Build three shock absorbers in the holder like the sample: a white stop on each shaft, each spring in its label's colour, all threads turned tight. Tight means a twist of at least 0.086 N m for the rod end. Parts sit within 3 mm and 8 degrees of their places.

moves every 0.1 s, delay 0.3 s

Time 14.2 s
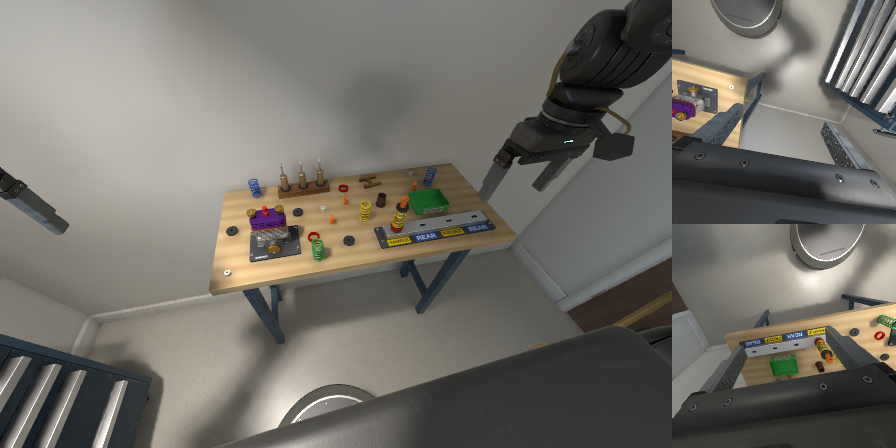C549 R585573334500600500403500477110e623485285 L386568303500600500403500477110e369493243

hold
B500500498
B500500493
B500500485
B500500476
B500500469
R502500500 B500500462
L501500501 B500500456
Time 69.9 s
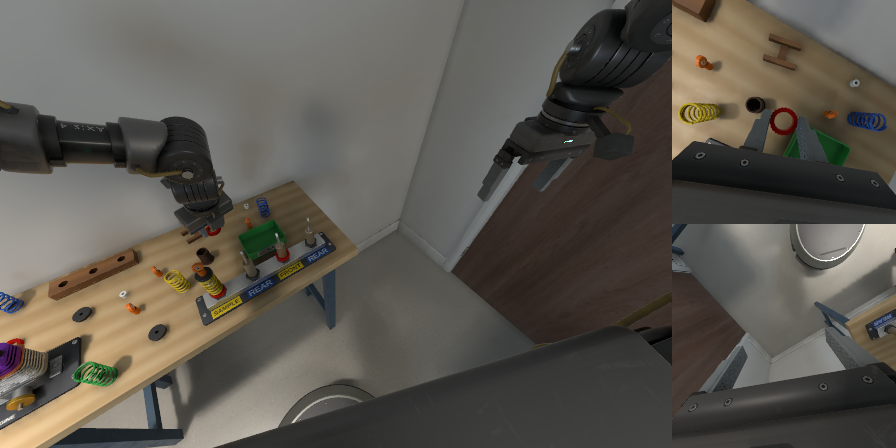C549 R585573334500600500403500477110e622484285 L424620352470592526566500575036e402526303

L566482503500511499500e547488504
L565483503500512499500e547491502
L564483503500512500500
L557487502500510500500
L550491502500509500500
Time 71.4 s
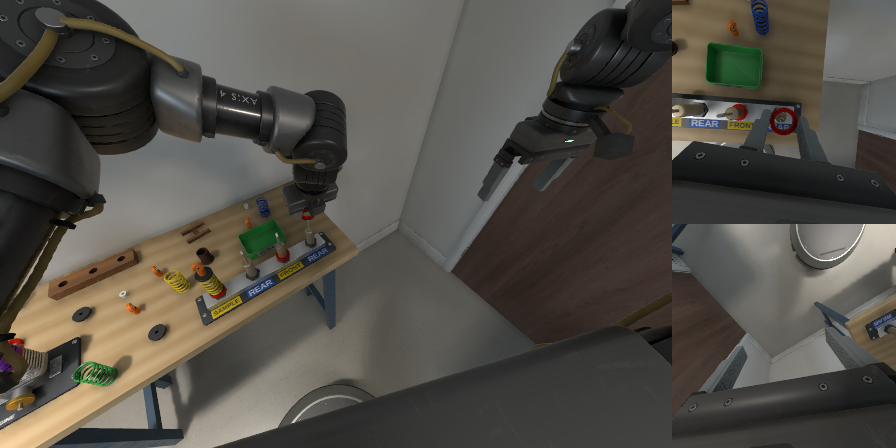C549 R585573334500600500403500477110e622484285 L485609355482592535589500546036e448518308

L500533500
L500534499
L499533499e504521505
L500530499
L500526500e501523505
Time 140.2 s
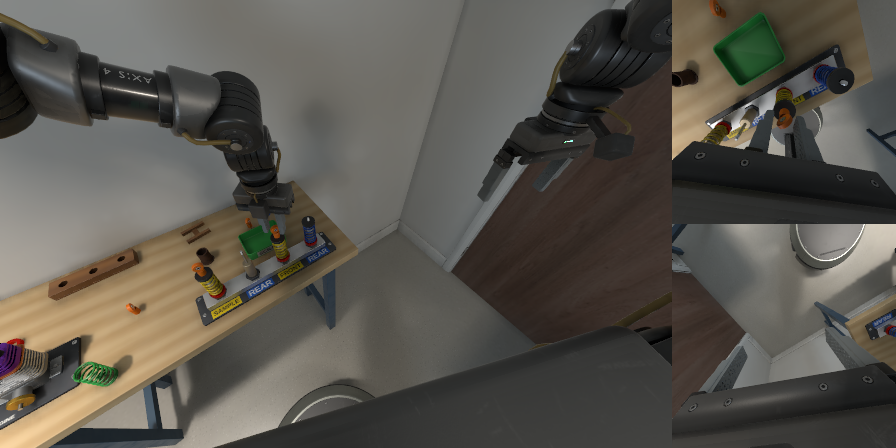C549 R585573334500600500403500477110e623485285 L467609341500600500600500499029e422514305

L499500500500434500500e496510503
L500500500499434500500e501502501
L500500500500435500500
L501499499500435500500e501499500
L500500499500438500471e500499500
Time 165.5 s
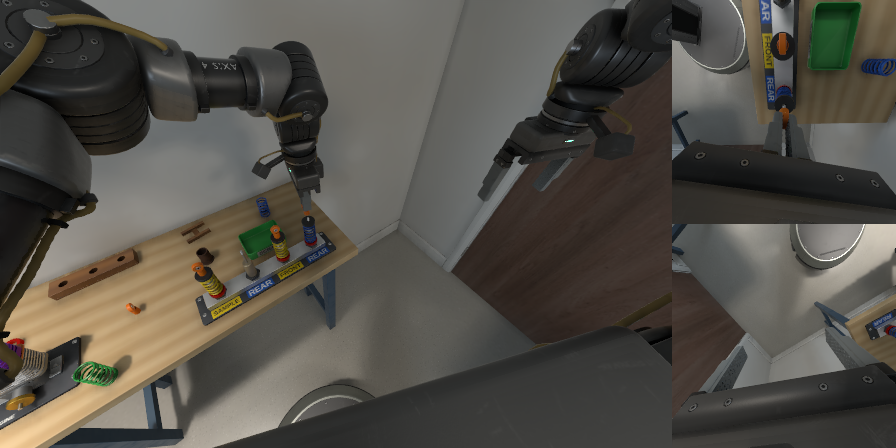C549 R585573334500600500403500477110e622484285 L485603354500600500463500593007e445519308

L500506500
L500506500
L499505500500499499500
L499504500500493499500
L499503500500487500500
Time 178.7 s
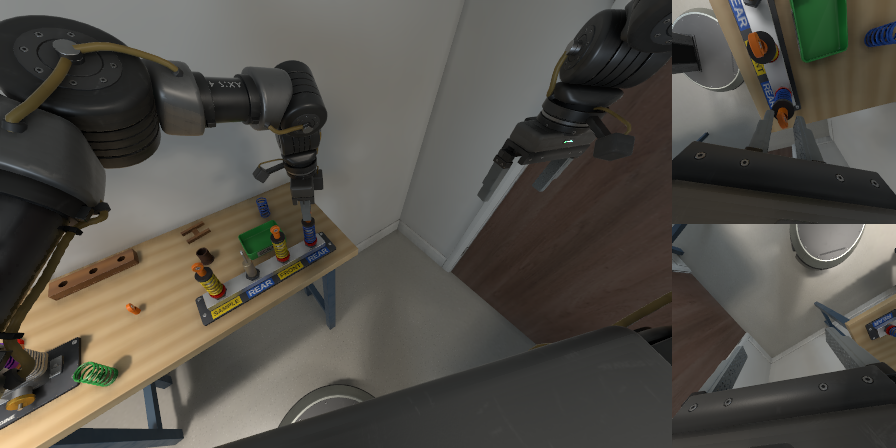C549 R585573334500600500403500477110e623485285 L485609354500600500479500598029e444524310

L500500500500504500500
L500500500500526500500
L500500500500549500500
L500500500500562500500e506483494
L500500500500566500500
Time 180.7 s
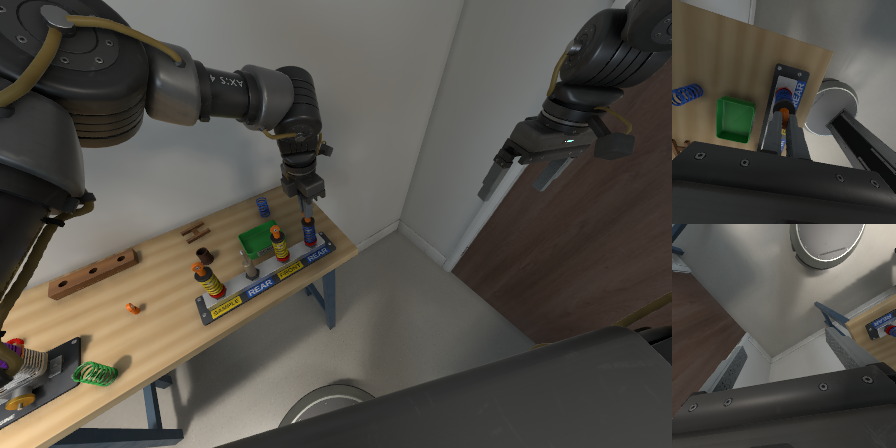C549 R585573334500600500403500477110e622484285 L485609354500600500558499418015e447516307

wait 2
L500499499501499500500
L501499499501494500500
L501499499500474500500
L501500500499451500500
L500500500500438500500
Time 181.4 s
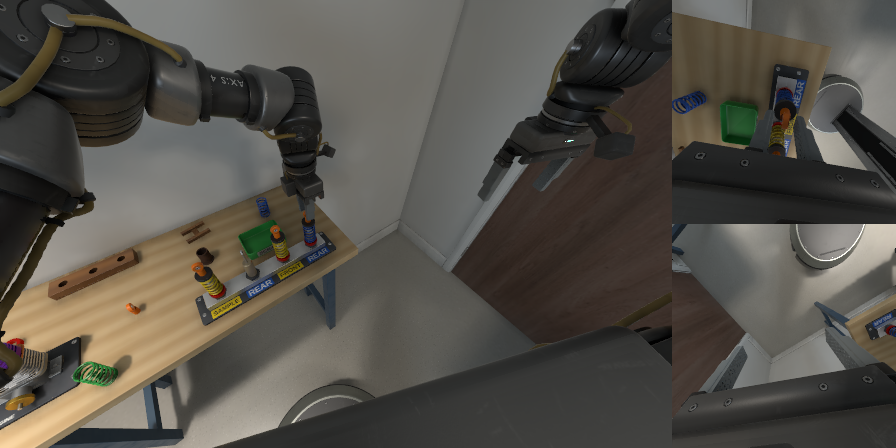C549 R585573334500600500403500477110e622484285 L485609354500600500554500416029e447516307

L499501500500435500500
L499500500500435500500
L500500499499434500500e499510504
L500500499500434500500e502503502
L500500499500434501500e502498499
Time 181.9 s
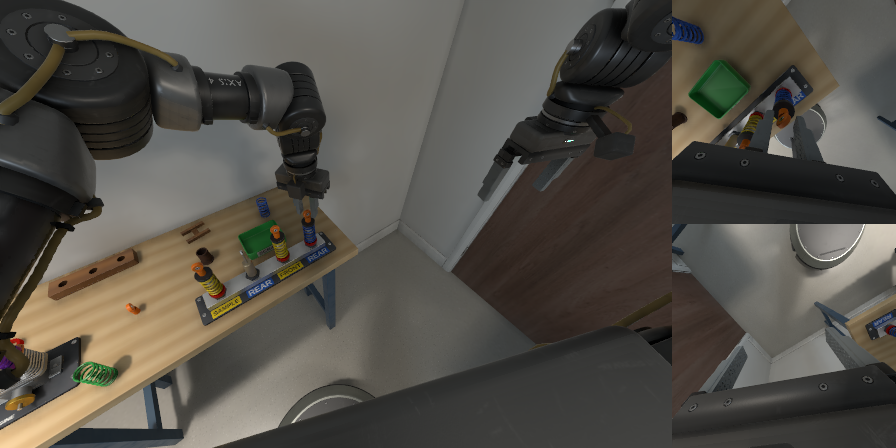C549 R585573334500600500403500477110e622484285 L485609354500600500597500477029e445521309

L500500500500434500500e501499500
L500500500500434500500e500500500
L500500500500434500500e499501500
L499500500500434500500e500500500
L500499500500434500500e500498499
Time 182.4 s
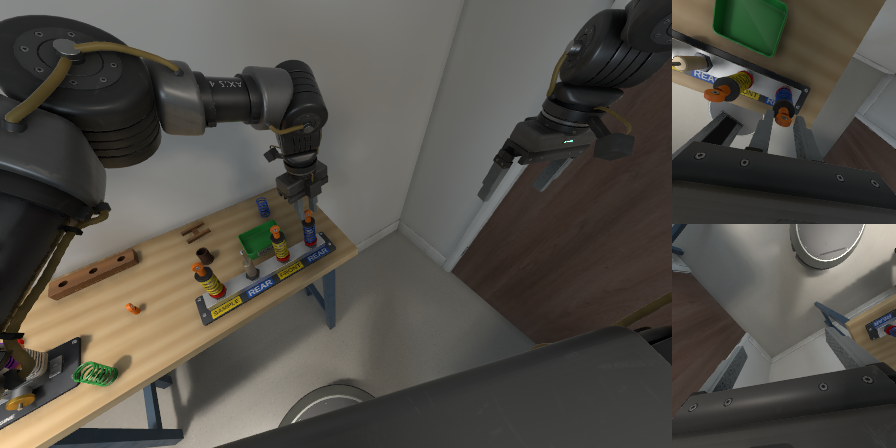C549 R585573334500600500403500477110e622485285 L485609354500600500563500578029e444523310

L500499499500439500471
L500500499500459500500e499503501
L499500500500481500500
hold
L500500500500505499500
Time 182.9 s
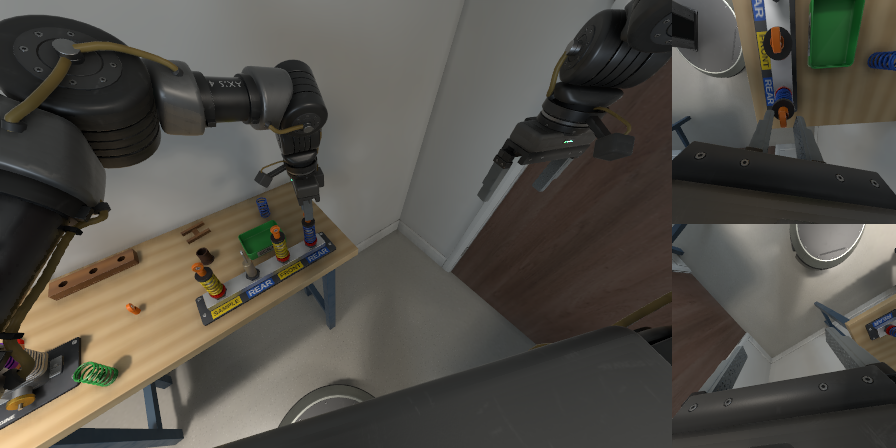C549 R585573334500600500403500477110e622485285 L485609354500600500460500591029e444524310

L500500500500526500500
L500500500500549500500
L500500500500562500500
L500500500500566500500e507483493
L500500500500565500500
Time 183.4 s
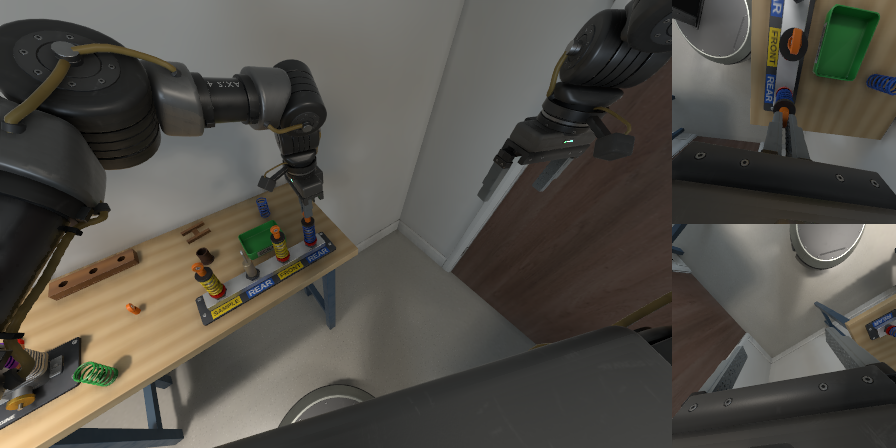C549 R585573334500600500403500477110e623485285 L485609354500600500456500590007e444524310

L500500500500566500500e506488495
L500500500500566500500e502495498
L500500500500566500500e500500500
L500500500500566500500e498500499
L500500500500566500500e500499499
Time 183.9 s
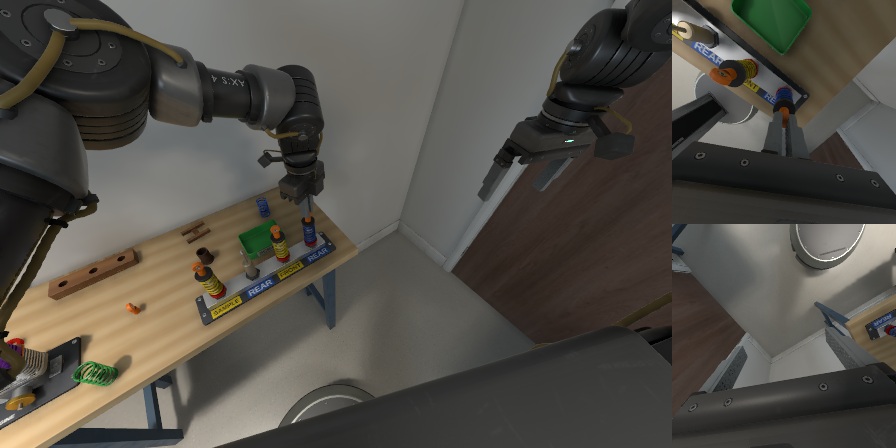C549 R585573334500600500403500477110e622484285 L485609354500600499559501581007e447517308

L500500500500565500500e499499499
L500500500501565500500e499499500
L499500501500566499500e498500500
L499500501500563499522e498501501
L500500501500542500500
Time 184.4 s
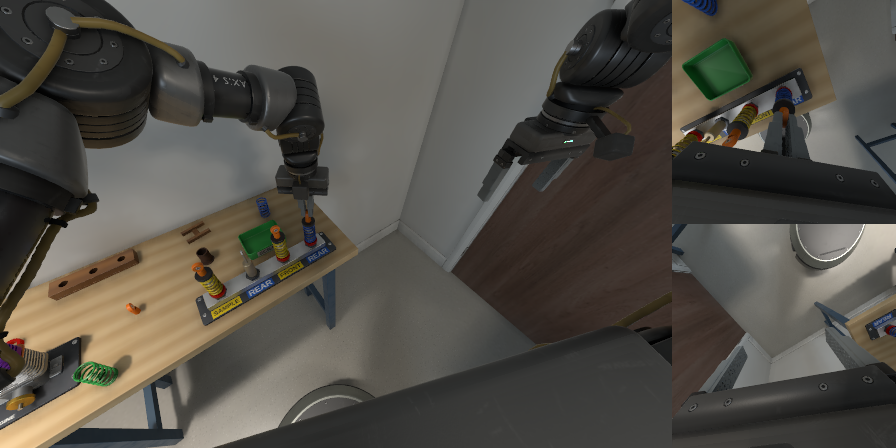C549 R585573334500600500403500477110e623485285 L485609354499600500599501483007e448517307

L500500500501519500500
L500500500501503500500
L500500500500495500500
L500500500500474500500
L500500500500451500500
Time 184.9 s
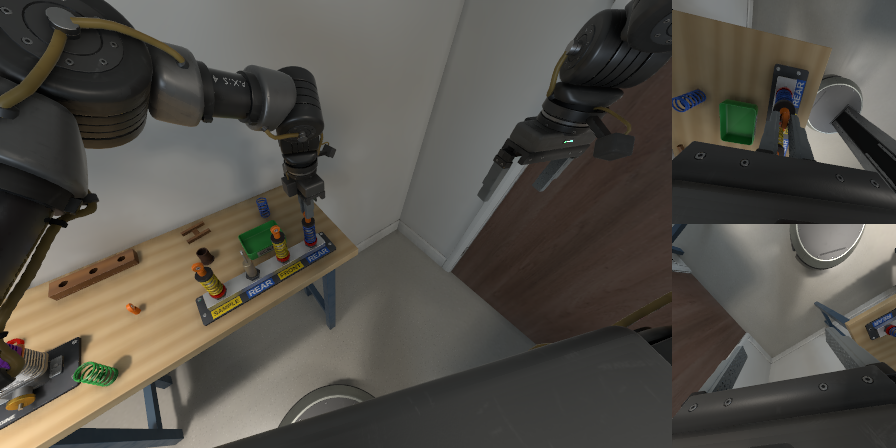C549 R585573334500600500403500477110e623484285 L485609354500600500555500416021e448517307

L499500500500438500500
L499500500500435500500
L500500499500435500500
L500500499500434500500e498508503
L500500500500434500500e500501500
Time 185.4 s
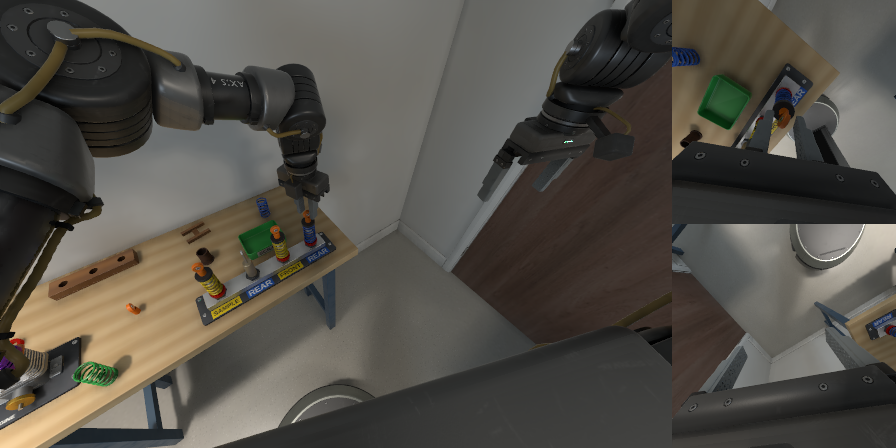C549 R585573334500600500403500477110e622485285 L485609354500600500590500457029e445520309

L500500500500434500500e501497499
L500500499500435500500e500497499
L500499499500434500500e500500500
L500499500500435500500e500501500
L500500500500434500500e500501500
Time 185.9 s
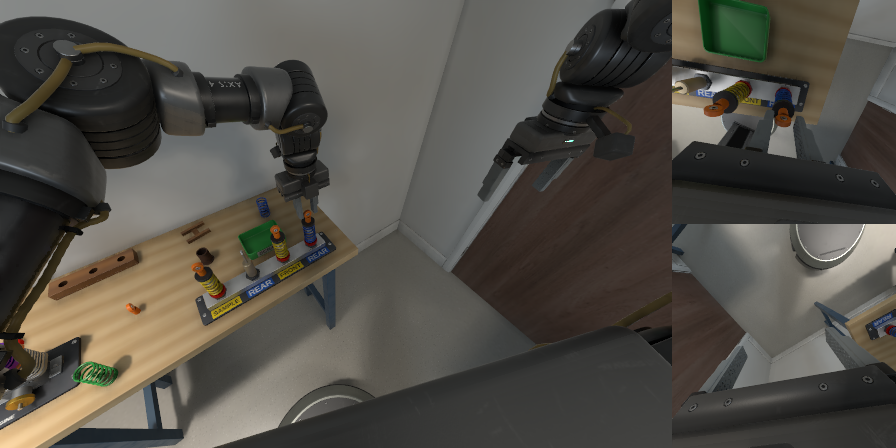C549 R585573334500600500403500477110e622484285 L485609354500600500579500562029e444524310

L499500500499434500500e500500500
L500500500499438500471e498502500
L500500500500458500500
L500500499500482500500
Le500497499
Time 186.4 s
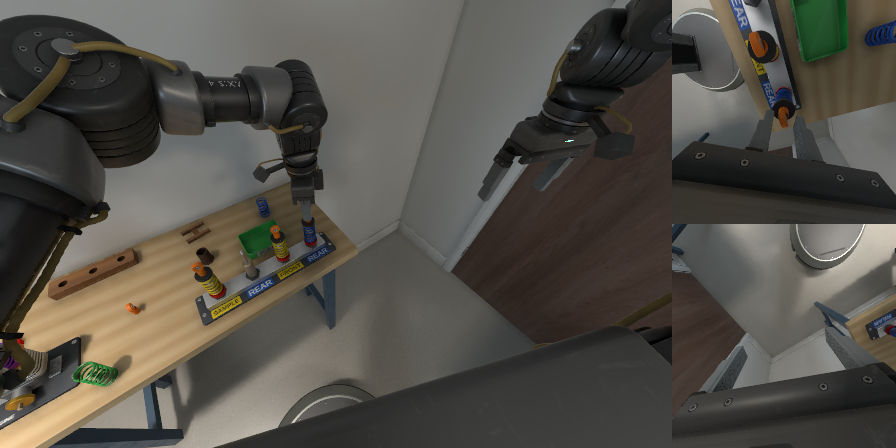C549 R585573334500600500403500477110e622484285 L485609354500600500479500598029e444523310

L500499500500504500500
L500499500500526500500
L500500500500548500500
L500500500500562500500
L500500500500566500500e507483493
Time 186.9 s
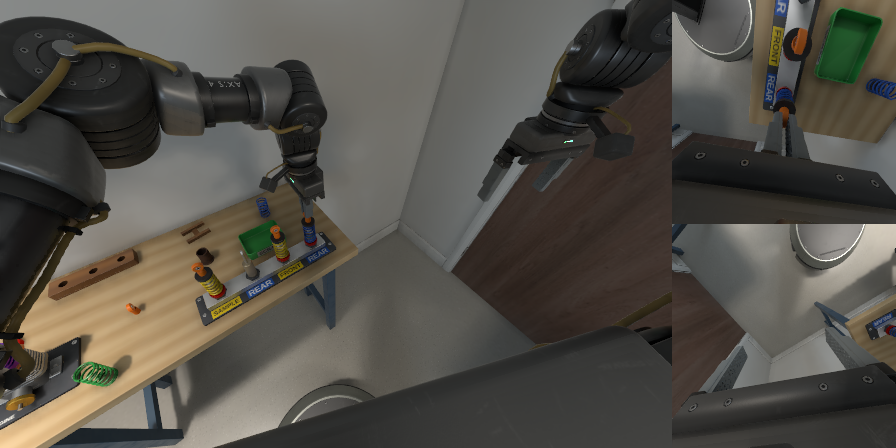C549 R585573334500600500403500477110e623485285 L485609354500600500449500586007e444523310

L500500500500566500500
L499500500501566500500e503491496
L499500500501566500500e500498499
L499500500500566500500e499501500
L499500501500565500500e500500500
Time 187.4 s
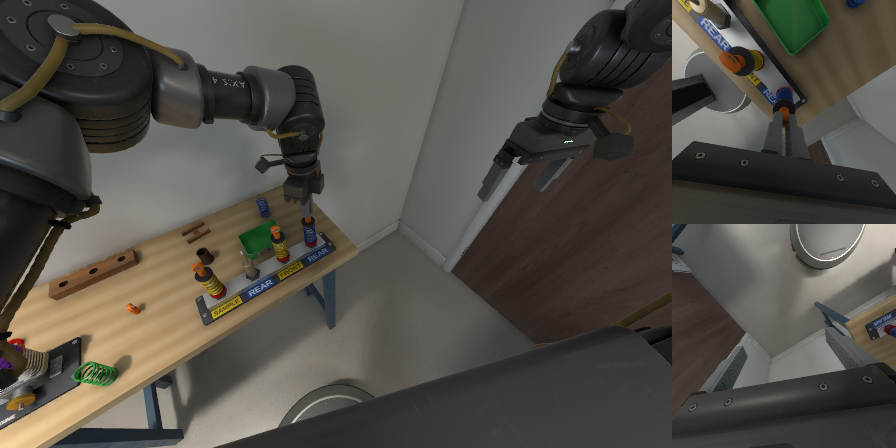C549 R585573334500600500403500477110e623485285 L485609354500600499539501592007e447517308

L500500500500565500500e500500500
L500500500501566500500e500499500
L500500500501565500500e500499500
L500500501500558500500e499501500
L500500501500547500500
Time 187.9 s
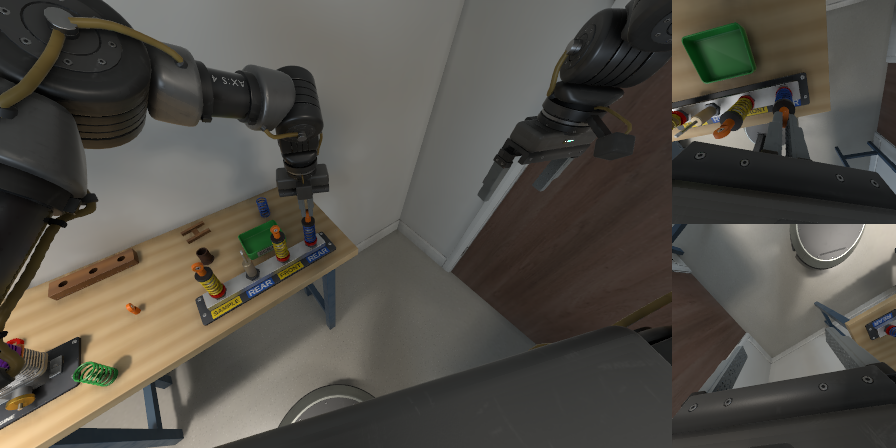C549 R585573334500600500403500477110e622484285 L485609354500600499600500506007e447517307

L500500500500537500500e498499499
L500500500501529500500
L500500500501517500500e496502501
L500500501500507500500
hold
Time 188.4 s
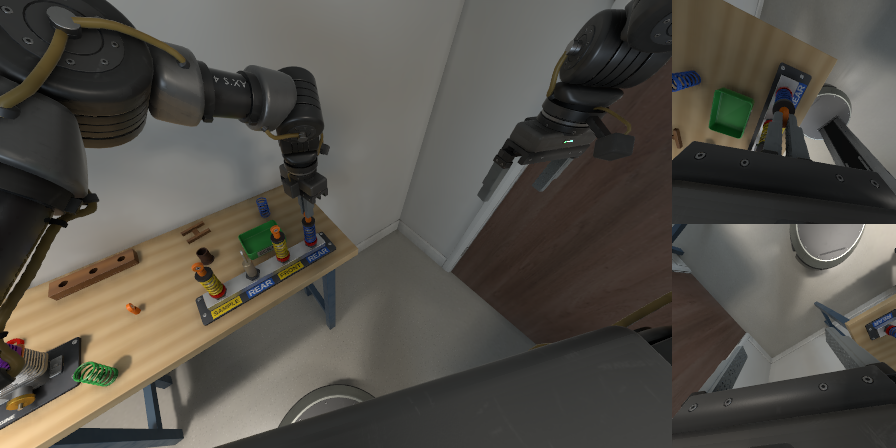C549 R585573334500600500403500477110e623485285 L485609354499600500567500426007e448516307

hold
hold
L500500500501501500522
hold
hold
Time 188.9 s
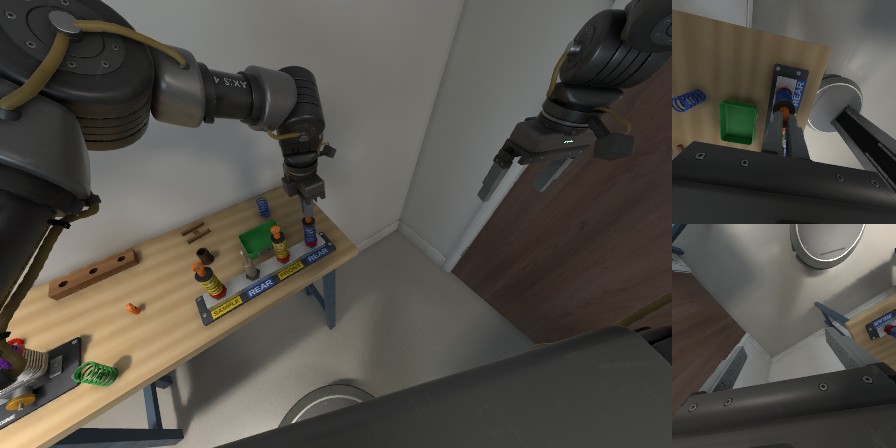C549 R585573334500600500403500477110e623485285 L485609354499600500556500417007e448517308

hold
hold
hold
hold
hold
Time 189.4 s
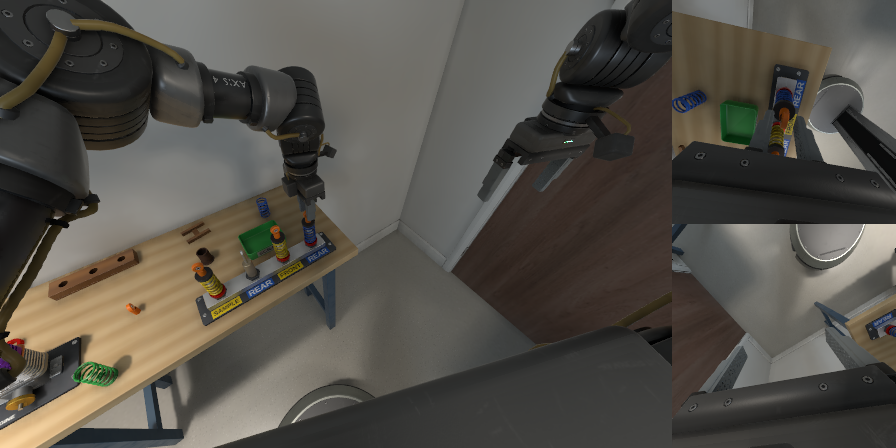C549 R585573334500600500403500477110e623485285 L485609354499600500555501416029e447517308

L499491500
L499484500
L500479500
L500482499
L500489499
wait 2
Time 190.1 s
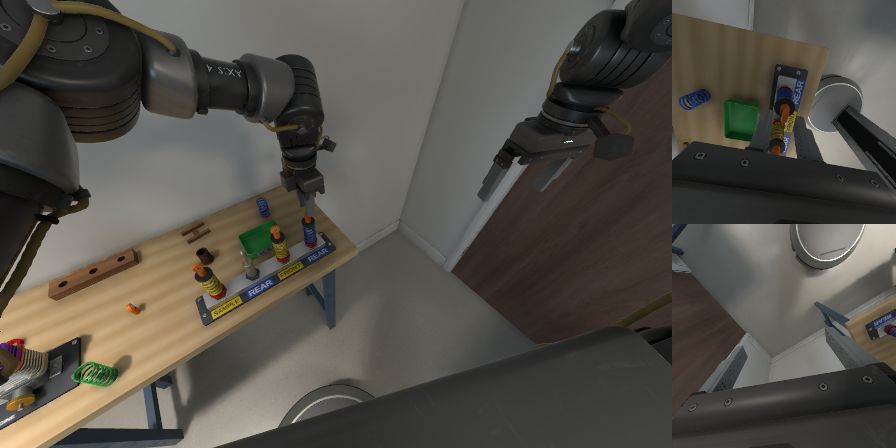C549 R585573334500600500403500477110e623485285 L485604354499600500555501416029e447514306

L500500500
hold
B500500504
B500500515
B500500532
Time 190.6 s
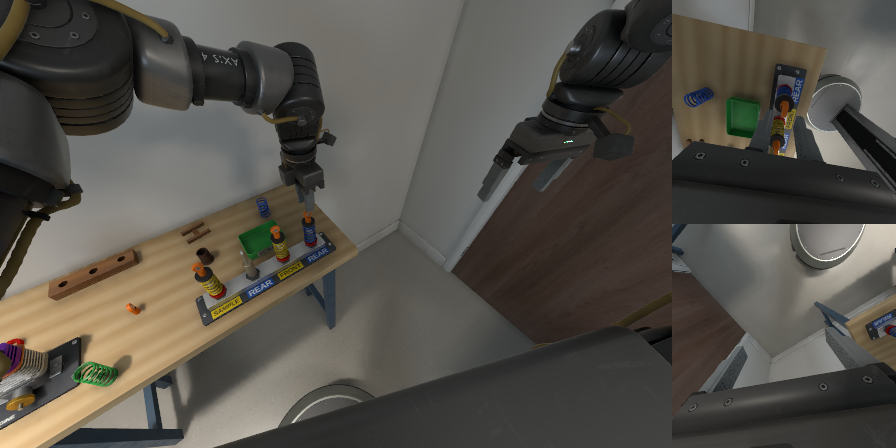C549 R585573334500600500403500477110e623485285 L485601354499600500555501416029e447512305

R497500501 L497500500 B500500548
L496500501500499499500 B500500560
L497500500 B500500568
R498499500 B500500571
B500500570
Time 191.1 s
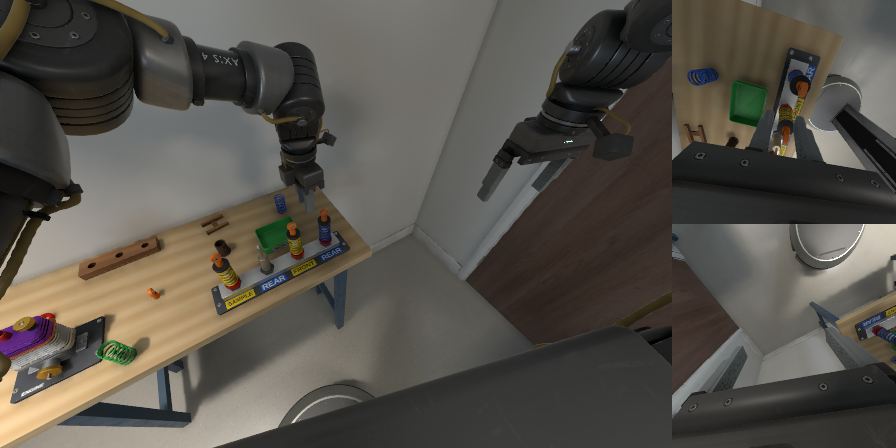C549 R585573334500600500403500477110e623485282 L485601354499600500555501416029e449512307

L500499499 B500500565
B500500555
L500500500 B500500541
R502500499 L502500500 B500500525
hold
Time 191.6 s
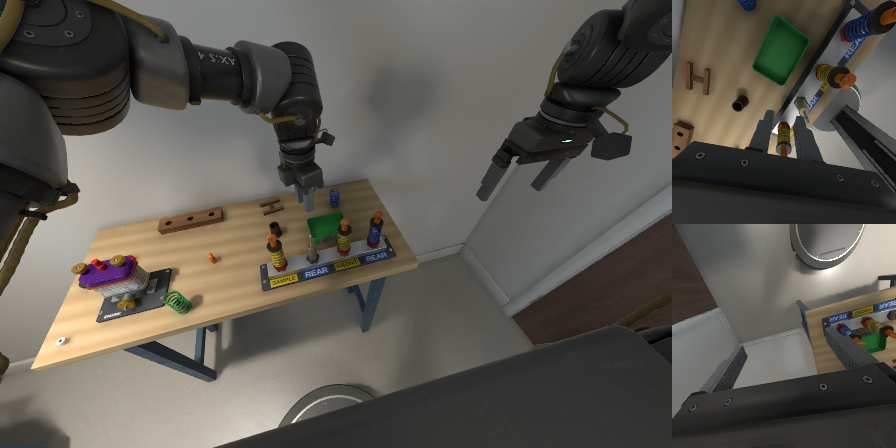C549 R585573334500600500403500477110e624484283 L485601354500600500556500417029e448512307

R504500498 L504499499
hold
L500500500500501500500
hold
L498500500
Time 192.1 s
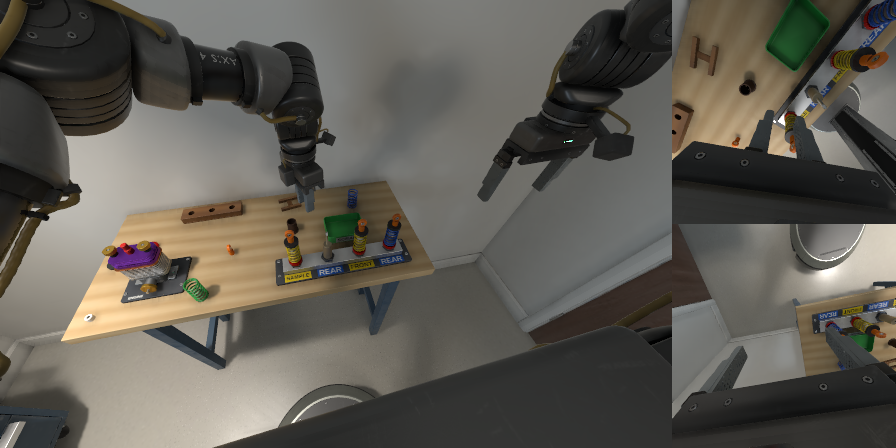C549 R585573334500600500403500477110e622484285 L485601354500600500556500417029e447512306

R499500500
hold
hold
hold
hold
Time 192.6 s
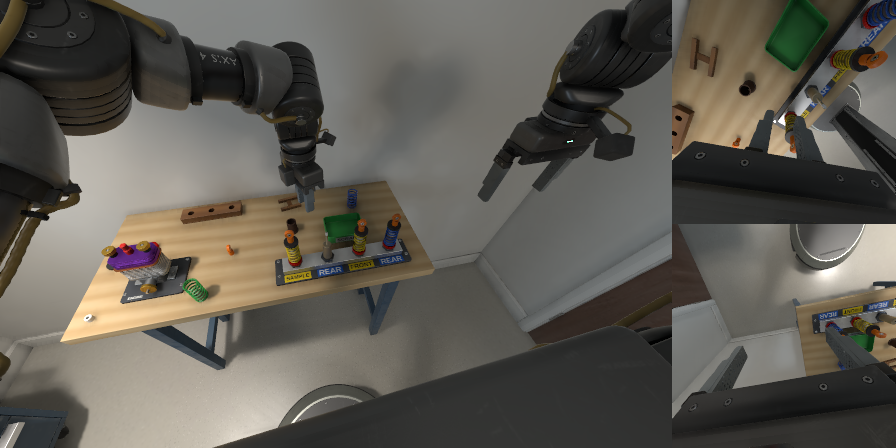C549 R585573334500600500403500477110e623485285 L485601354500600500555500416029e447512306

L484502499501499499525
L468504499501497497500
L449507499502496496500
L438508499503495495500
L432509498504494495500
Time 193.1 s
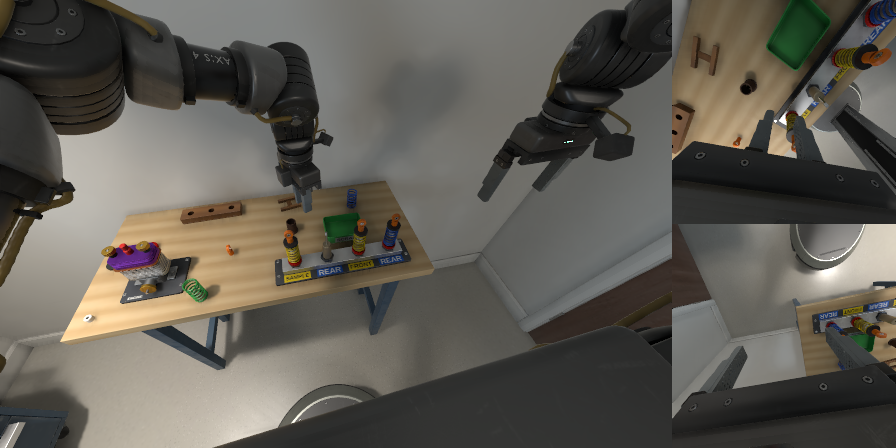C549 R585573334500600500403500477110e622485285 L482602354501600501556501417029e445512306

L431509498504494495500
L432510498504494495500
L432509498504494495500
L432509498504494495500
L431509498504495495500e444516474
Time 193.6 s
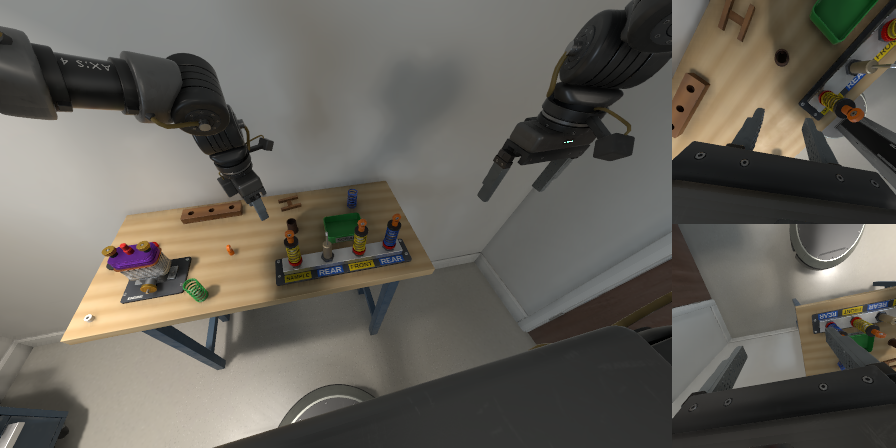C549 R586573334500600500403500477110e623485285 L452606354509599507563500422054e414513302

L430509499504495496500e447518472
L431509499504494496500e450522470
L432509499505494496500e455523470
L431509499505494496500
L431509499505494496500
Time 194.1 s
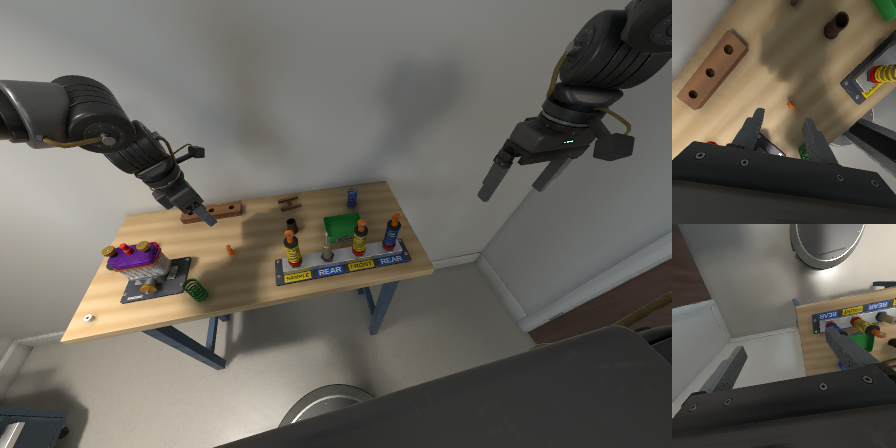C549 R585573334500600500403500477110e623485285 L418610353516598515570500428054e385519290

L431509499505494496500e471521473
L432510499505494496500e475523476
L433511499505494496500
L443519499504495497500
L457528499503496498500
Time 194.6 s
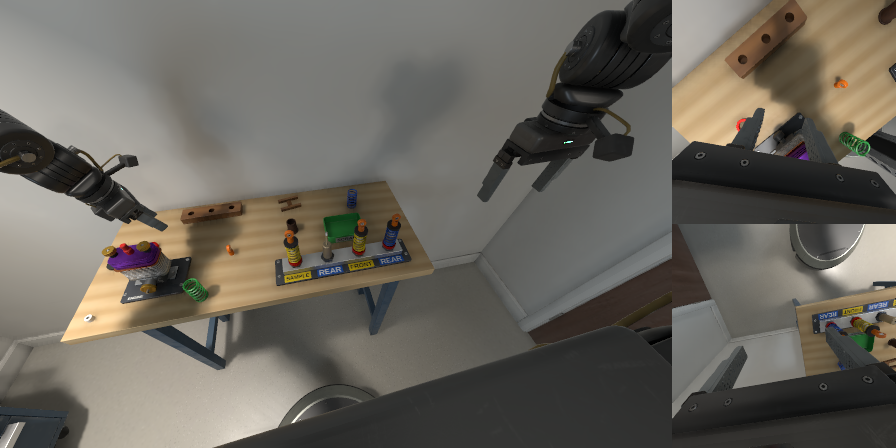C549 R585573334500600500403500477110e623485285 L384615353521595525577500436054e366530276

L476539499502498499500
L490544500
L498540500
L500530500
L500517500
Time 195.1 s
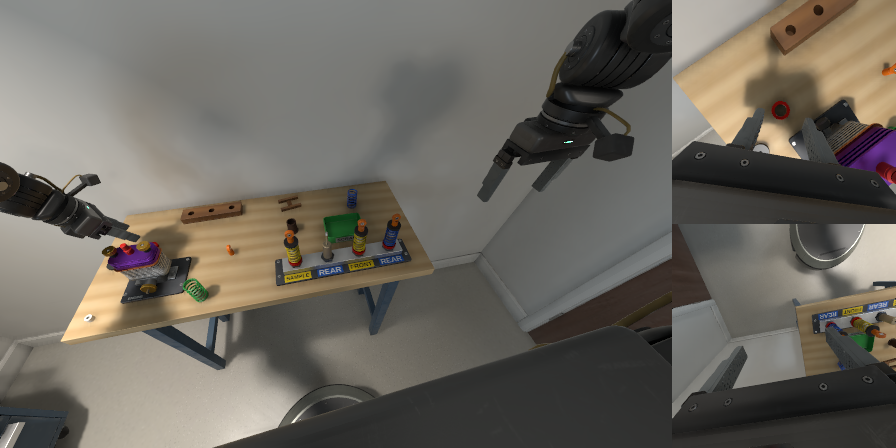C549 R585573334500600500403500477110e623485285 L363628352524592531581499441054e360541271

hold
hold
hold
hold
L502507503
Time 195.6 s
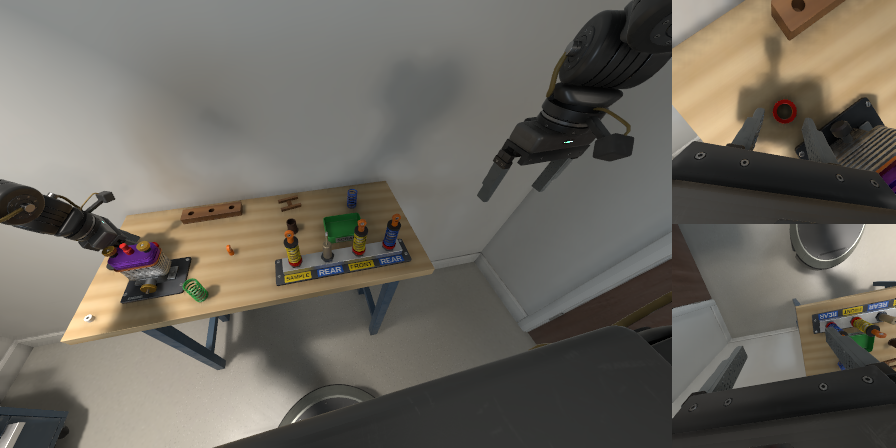C549 R585573334500600500403500477110e623485285 L362639352523592532581500441054e361549273

L505514505
L506517506
L504513506
L503508503
hold
hold
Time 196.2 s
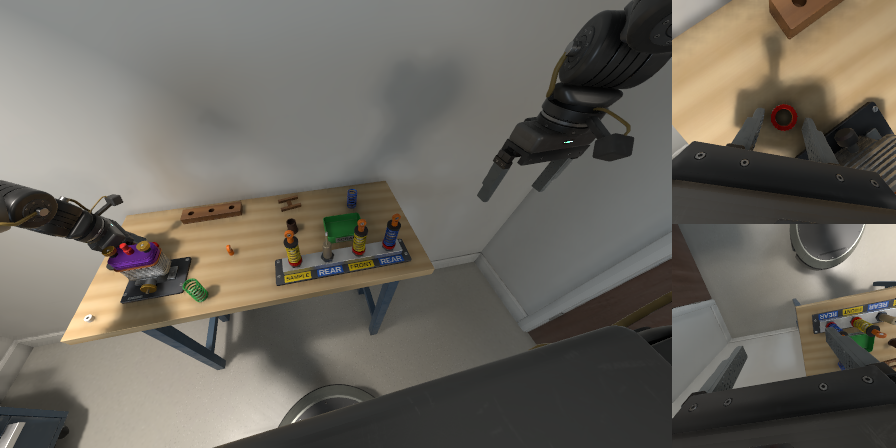C549 R585573334500600500403500477110e623485285 L364644354523592531581500441054e363553276

L500499500500500500460
L500499500500500500460
L500500501500500500460
L500500500500500500460
L500500500500500500463
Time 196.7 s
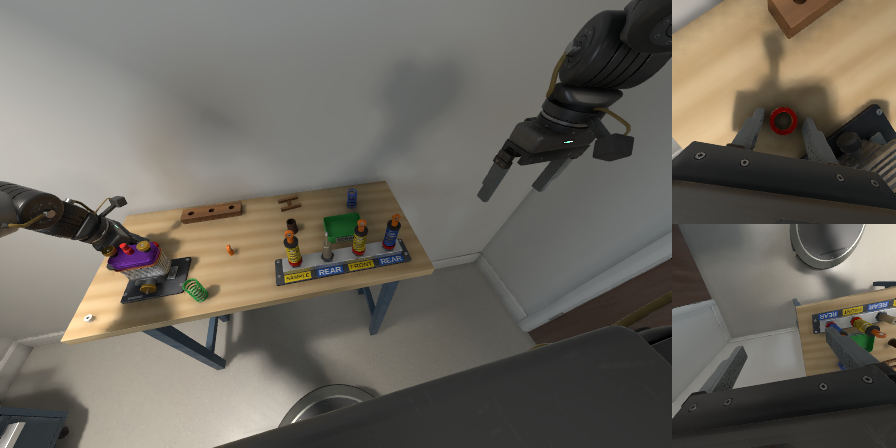C549 R585573334500600500403500477110e623485285 L364645355523592531581500441054e363553276

hold
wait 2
L500485500
L500469500
L500449500
L503441499
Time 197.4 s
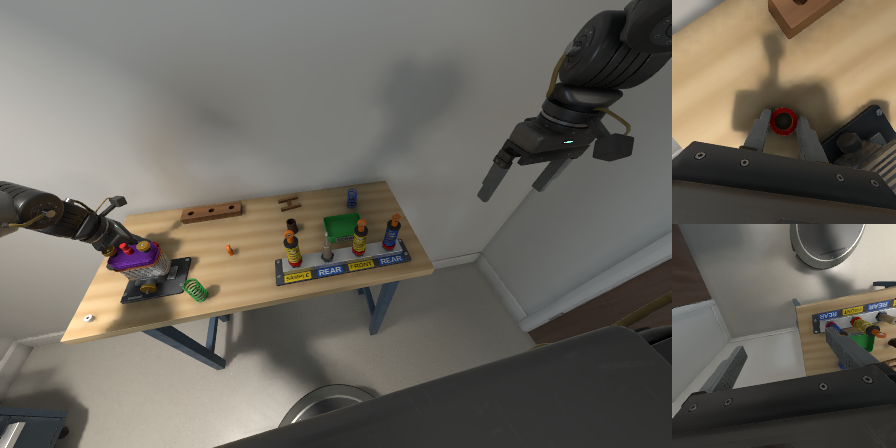C549 R585573334500600500403500477110e623485285 L364645355523592531581500441036e363553276

L511444499500499501500
L522455498500497500500
L540469497500495500500
L554480496500494500500e501484496
L563487495499494500500
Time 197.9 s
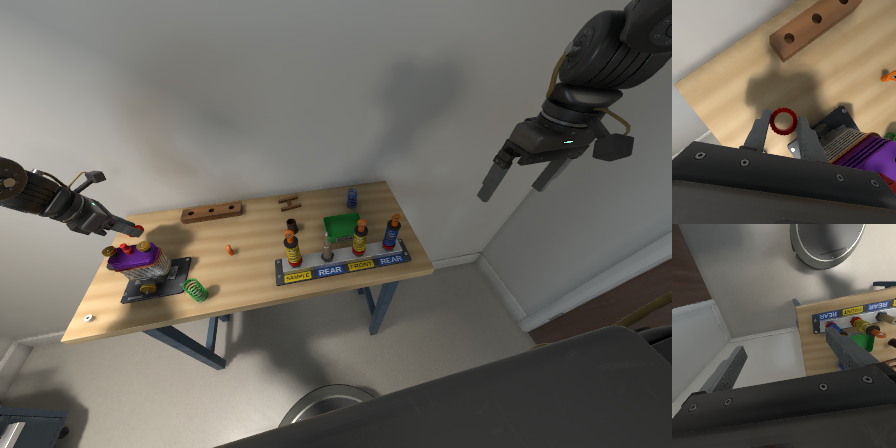C549 R585573334500600500403500477110e623485285 L366623355523592532581500441036e361540272

L566488494500493499500
L567488494500493499500
L567488494500493500500
L566488494499493500500e522486524
L568488494499492500500e526485527
